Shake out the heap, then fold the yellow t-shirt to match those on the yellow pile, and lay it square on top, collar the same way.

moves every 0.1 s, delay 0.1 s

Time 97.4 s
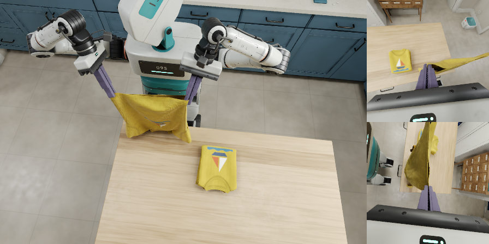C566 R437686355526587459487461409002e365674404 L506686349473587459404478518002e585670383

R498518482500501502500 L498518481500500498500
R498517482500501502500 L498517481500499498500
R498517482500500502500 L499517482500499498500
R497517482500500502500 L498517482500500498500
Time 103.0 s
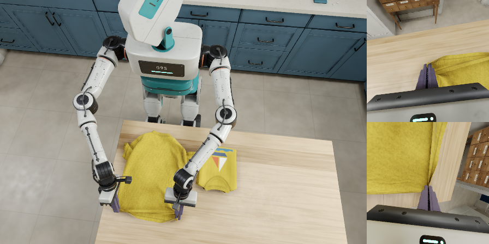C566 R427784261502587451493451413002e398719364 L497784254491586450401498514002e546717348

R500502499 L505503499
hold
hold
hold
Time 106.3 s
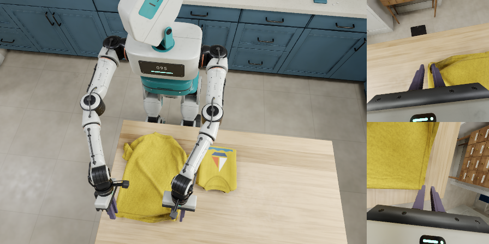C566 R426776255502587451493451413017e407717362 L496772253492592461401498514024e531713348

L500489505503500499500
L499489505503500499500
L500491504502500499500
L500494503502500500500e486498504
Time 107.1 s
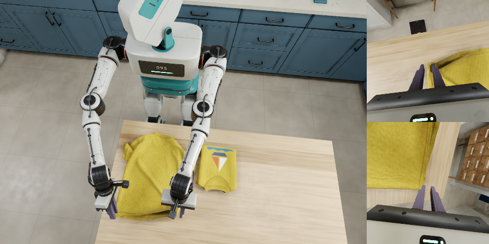C566 R426776255502587451493451413017e407717362 L496766256493594467401498514024e521710350

hold
hold
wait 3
L500500500500497501500
L500500501501493502500
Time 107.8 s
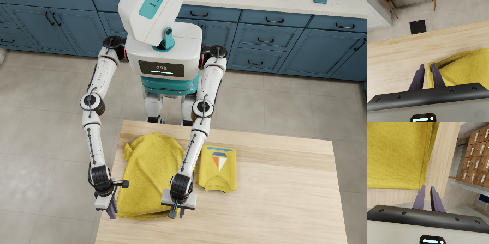C566 R426776255502587451493451413017e407717362 L496766256494594467401498514024e521710350

L499501502501488503500e504499500
L499502503502485504500e512500498
L501503504502484505500
L500502504502484506500
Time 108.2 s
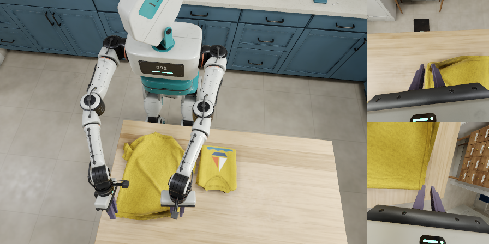C566 R426776255502587451493451413017e407717362 L496766256495594467400495501024e523710350

L500502504502484505500
L499501504502484505500
L499501504502484505500
L500501504503484505500e498496502
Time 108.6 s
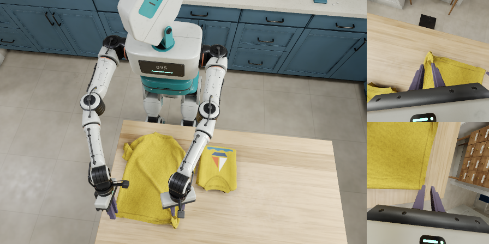C566 R426776255502587451493451413017e407717362 L496767258495595469404487476024e527710349

L499501504503484505500e499496502
L498499504502484505500e503499501
L499501505502484505500e503500499
R501500500 L499500504503484504500e497499502
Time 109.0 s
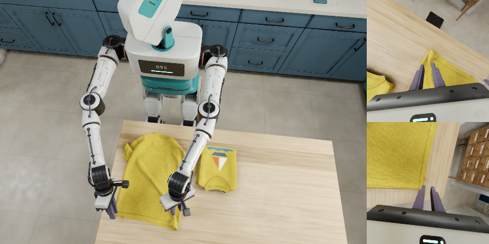C566 R426776255502587450493451413017e407717362 L495768260495596471416480450024e527709349

L499499504503484504500e493499502
L498501505503484504500
L499501504503484504500
L498499504503484504500
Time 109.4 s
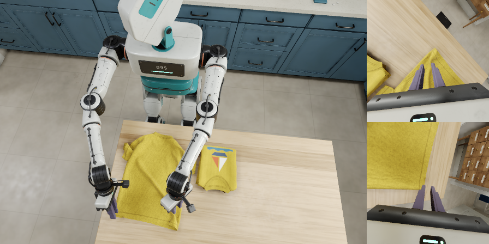C566 R427776256502587451493451413017e407717362 L495768262496596473430478432024e525709349

L498500505502484503500
L498501505502484503500
L499500504503484504500e486501504
L498500505503484504500e477501507
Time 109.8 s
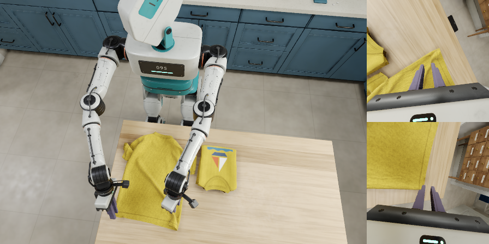C566 R427776255502587451493451413017e407717362 L494768264497597476453478414024e523709350

L496500505502487503500e493500502
L499500504501491502500e512498496
Re499497499 L501500502501495501500e512499497
L501501501
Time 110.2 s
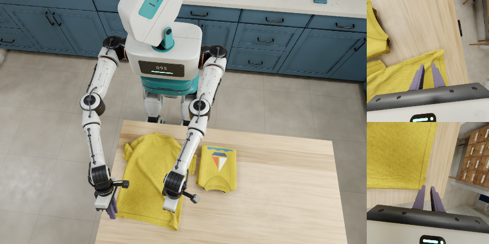C566 R427776255502587451493451413017e407717362 L493767266496598479472479406024e520709351

R499499500
hold
hold
hold
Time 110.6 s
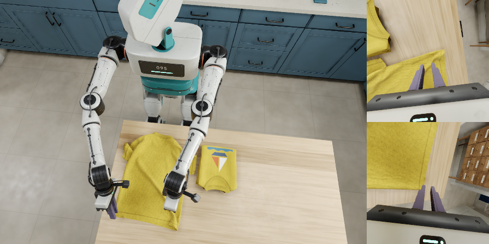C566 R427776255502587451493451413017e407716362 L493768266496598480474479406024e521709350

R500494507501500500503 L502496503
R500489514503501500507 L505493508501499500505
R500483523505501501500 L509489516503497500500
R501479530507501501511 L509488522504497500508
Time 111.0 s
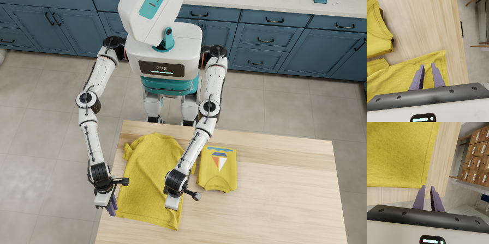C566 R427773260501588453492453412017e403714363 L495766269497598481475480405024e528708349

R501478533508501500500 L511488524504497500500
R502480534509501500504 L512489525504497500511
R501483536509501500500 L512491526504497500500e529489502
R501485538509501500505 L511492527504496500504
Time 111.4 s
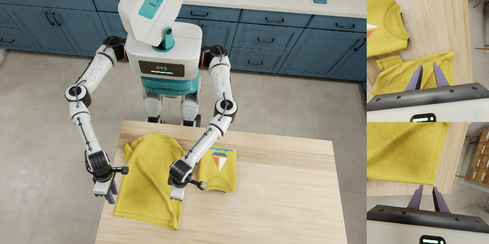C566 R427764274500593463491463407032e395707366 L499761279498599486480486403035e543704349

R501487539509501500500 L511494528505496499500
R502491540510500500503e487489508 L511496528505497499500
R501495540509501500500e486490509 L511498528504498500500
R501499541508501500500e484496509 L511500528504498500503
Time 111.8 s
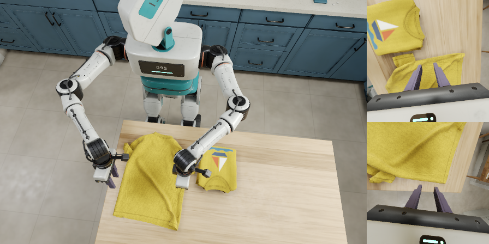C566 R427759291499597476490476404040e387702369 L504758291500600491485491402039e555701351

R502501541508501499500e483499510 L511501528
R502502541507501499500e483498511 L510502528502500500500
R502503540507501499500e484499511 L510504528503500500500
R501504540507501499503e485501510 L510505527
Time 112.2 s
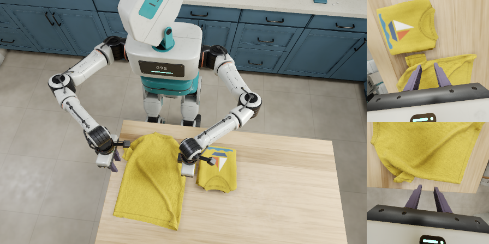C566 R428759309499599485489485402040e379701374 L509759304500600494486494401042e566700354

R501506539506501500500e486501510 L509507527503500500500
R501509540506500500504e487501510 L509508527503500500503
R502510539506500499500 L509509526
R501511536506501499500 L508510525502500499500
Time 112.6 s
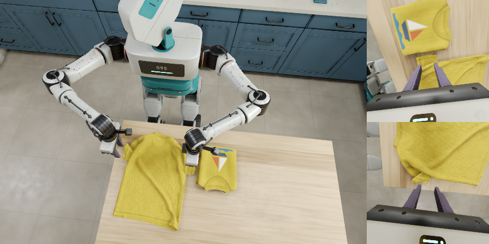C566 R428761325499600492488492401044e372701379 L512762315499600497486497401042e575702358

R501510530505501500500 L506509520
R501508521504501500500 L505507514502500500500
R501504510 L503504507
R500502503
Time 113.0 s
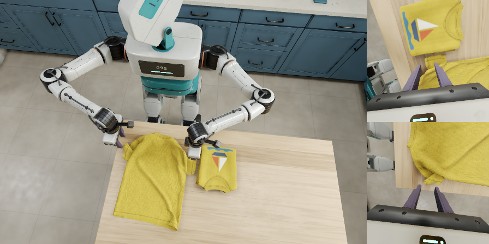C566 R428766338500600499486499401044e368703383 L515766324500600500486500401045e581704360

hold
hold
R500503500 L500504500
R500508500 L500508500
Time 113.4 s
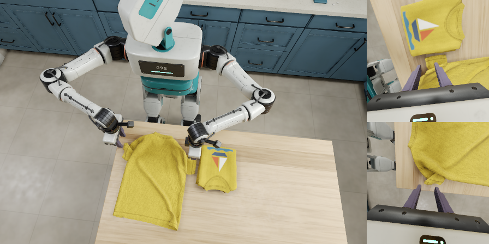C566 R428766338500600500486500401044e368704383 L515766324500600500486500401045e581704360

R500513501 L500513500
R501516501500500500497 L499516501500500500497
R501517501 L499518501
R501517501500499500495 L500519500e499503499
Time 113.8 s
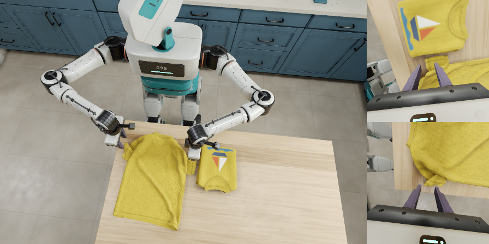C566 R428772339500600500486500401044e367706382 L515772324500600500486500401045e581706360

R500517501 L500518500e499503499
R500518501 L499517501500500500497
R500518500 L500518501
R501517500 L501518500
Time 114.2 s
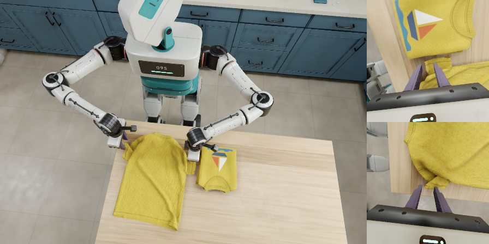C566 R428780339500600500487500401039e367709382 L515780324500600500486500401039e581709360

R500514500 L500514500
R500509500 L500509500
R500505500 L500504500
hold
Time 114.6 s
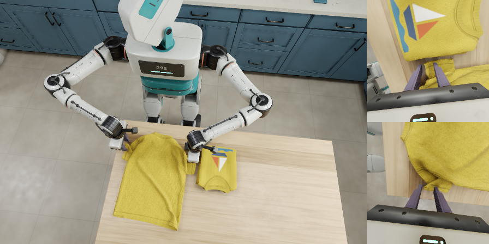C566 R428785339500600500487500401039e367712382 L515785325500600500486500401039e581711359

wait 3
R500501500 L500501500
L500503500
R500502500 L500503500
L500503499
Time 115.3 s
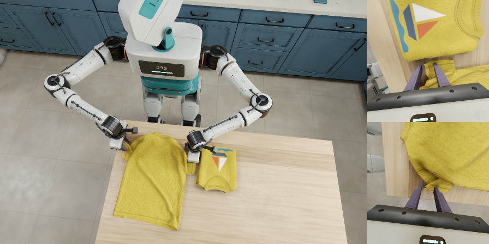C566 R428786339500600500487500401039e367713382 L515786325500600500486500401039e581712359

R500502500 L500503499
L500502500
hold
R500502500501500500494 L500502500500500500493
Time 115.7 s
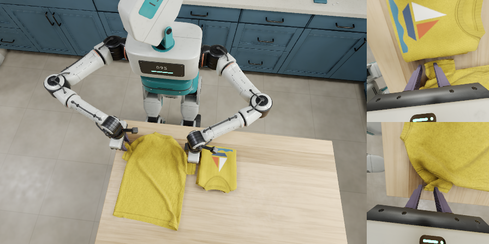C566 R428786339500600499487499401039e367713382 L515787324500600500486500401039e581712359

hold
hold
R500503500500500500500
hold
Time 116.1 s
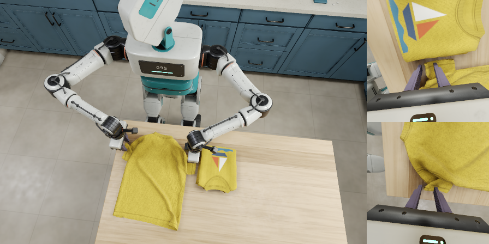C566 R429786339500600500487500401035e367713382 L515787324500600500486500401034e581712359

R500502501501500500497
R500502501501500500490 L500503500
hold
R500503501501500500509
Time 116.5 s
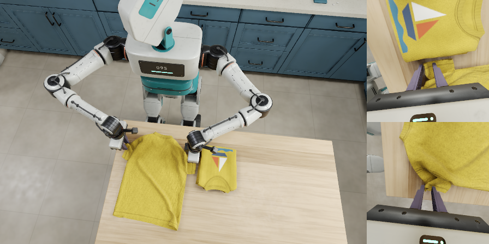C566 R428786339500600499487499401024e367713382 L515787324500600499486500401032e581712359

hold
hold
hold
R500503500500500500494 L500503500501500500492
hold
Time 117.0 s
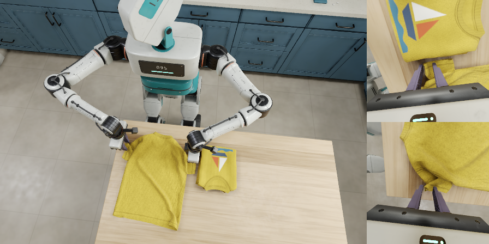C566 R429786339500600500487500401033e367713382 L515787324500600499486499401032e581712359

hold
R500502500501500500500
hold
R500503501
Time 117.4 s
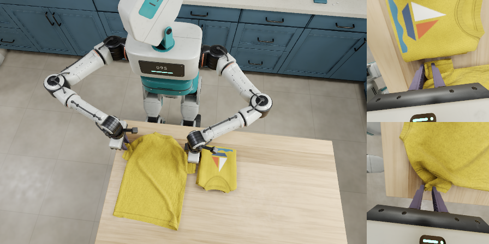C566 R429786339500600499487499401027e367713382 L515787324500600500486500401024e581712359

hold
hold
L500502501
hold
L500503501
hold
hold
hold
hold
hold
hold
R500504501
hold
R500503501
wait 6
R500502501
hold
R500503501
L501502501
hold
L500503501
hold
hold
hold
hold
L500502501
hold
hold
hold
hold
L500503501
hold
hold
hold
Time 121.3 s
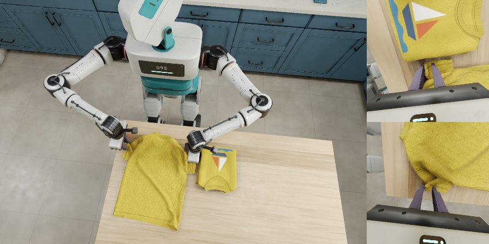C566 R429786339500600499487499401027e367713382 L515787324500600500486500401024e581712359

L500502501
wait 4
R500503501501500500490 L500503500500500500494
R500503501501500500490
R500503501501500500490
hold
hold
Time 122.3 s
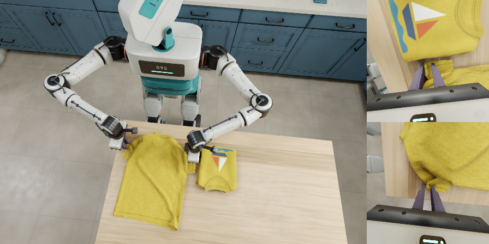C566 R429786339500600499486499401017e367713382 L515787324500600499486499401021e581712359

hold
R500503501501500500495 L501503501501500499493
hold
R500503501501500500494 L501503501501500500496
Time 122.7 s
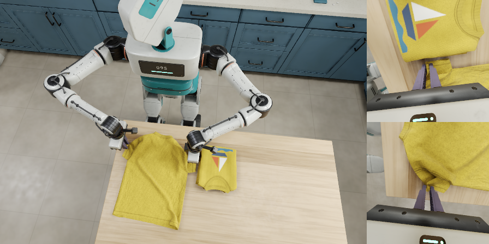C566 R429786339500600499486499401013e367713382 L515787324500600499486499401012e581712359

hold
hold
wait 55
R500501502501499501500 L500501502
R500500503 L501498502
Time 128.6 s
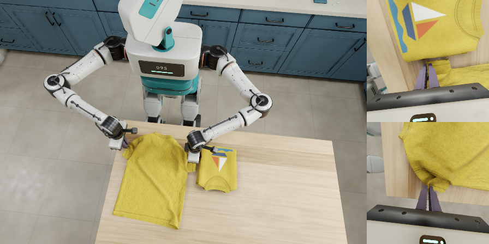C566 R428786339500600499486499401006e367713382 L515787324500600499486499401006e581712359

R500498502 L501495501501500500495
R499495501501500499500 L500492501
R498494500501500498495 L500490501501500501500
R497494500500500498500 L501490501501500502500
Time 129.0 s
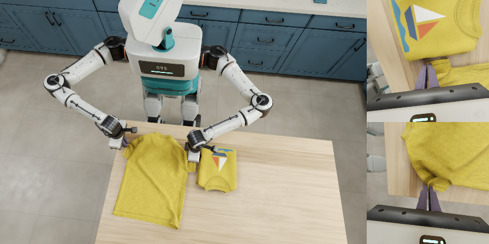C566 R428784340501600501487501401005e367713382 L515784325500600500486500401005e581712360

R497494500500500498500 L502491501501500502500
R496494500500500498500 L502491501500500502500
R495494500500500498500 L502491501500500502500
R495494500500500498500 L502491502500500502500
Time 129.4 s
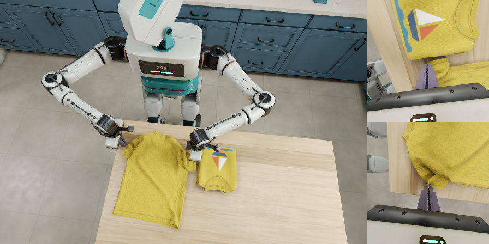C566 R426781340504600501487501401003e364712384 L516780325497600501486500401003e583711361

R494494500500500498500 L503492502501500502500
R493494500499500498500 L504493502501500502500
R493495500499500497500 L504494502500500503500
R493496500500500497500 L505495502500500503500
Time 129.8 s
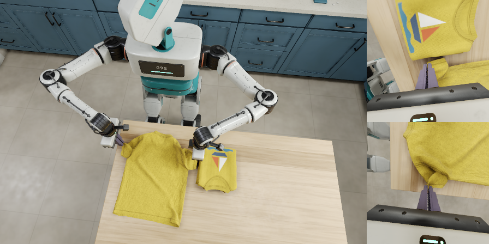C566 R424779340507600500487500401003e362712387 L517776326493600502486501401003e586710363

R492497500500500497500 L507496501501500503500
R491498500500500497500 L508497501501500503500
R491498500500500497500 L508498502500499503500
R492498500500500497500 L508498502500500503500
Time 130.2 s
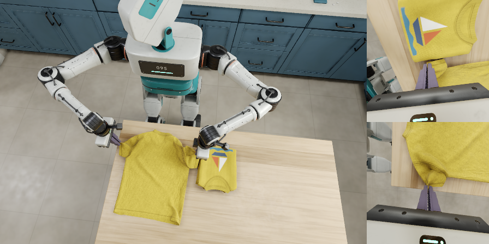C566 R420777339512599499487501401003e358712392 L520775327488599502487501401003e590710366

R492498501500500497500 L509499502501500503500
R492498501500500498500 L509499501501500502500
R493499500500500498500 L507500501500500502500
R495500500 L505500501
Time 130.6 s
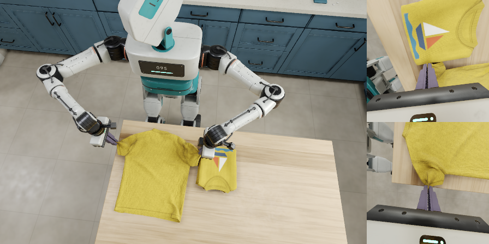C566 R417776340516599499487501401003e356713395 L524774327485599503487501401003e595711370

hold
hold
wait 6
R500501499499500499500 L498496500
L496492501
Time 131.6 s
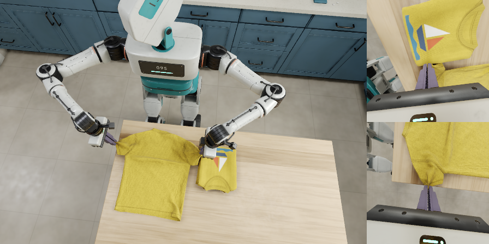C566 R416776340517599499487502401003e355713396 L525774328484599502487500401003e596712371

R500502500499500498500 L493488501500500501500
R500503500 L490486501
R500504500500500498500 L487486502
R500504499500501498500 L486487502499500500500e492491494
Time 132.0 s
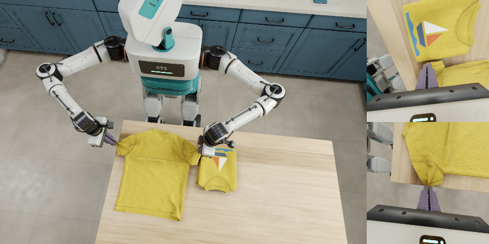C566 R416777339519598498487500401003e354714398 L522769328483598502487500401003e594710370

R500504499499501498500 L486488502e491489494
R500503500 L485488502500501499500e489491492
R500503501500500499500 L485489503
R500503500 L484490502500500499500
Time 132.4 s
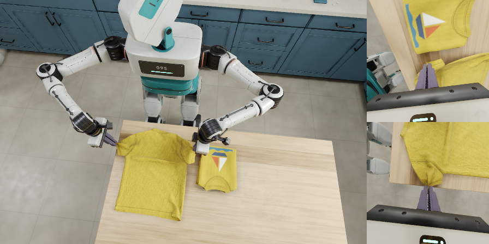C566 R416779339521598497486500401003e353715399 L517764329483599502487499401003e590706367

R500503500500500499500 L484491502
R500503500 L483492503
R500503500500499499500 L482494503500500499500
R500502500 L482496503
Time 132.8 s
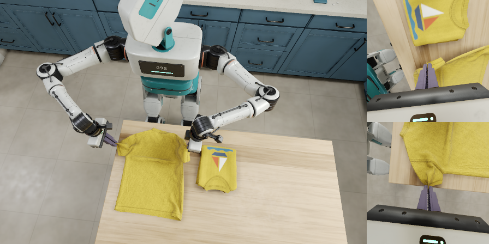C566 R416780339523597497486500401003e353716399 L508760330485599502486500401003e585703363

R500502500500500499500 L482498502499500499500
R500502500 L482499502499500498500
R500502500500500499500 L481500502
L481501502500500498500
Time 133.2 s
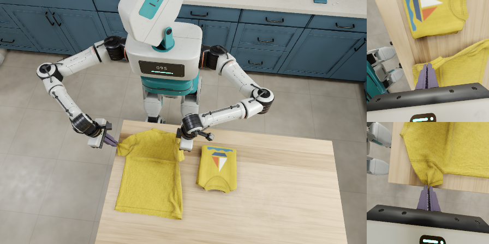C566 R416781339524597497487501401003e353717400 L501758331487599501486499401003e578701359

R500501500 L482502502500500498500
R500501500500500499500 L482502502499500498500
L482502502
R500501500 L481502502500500498500
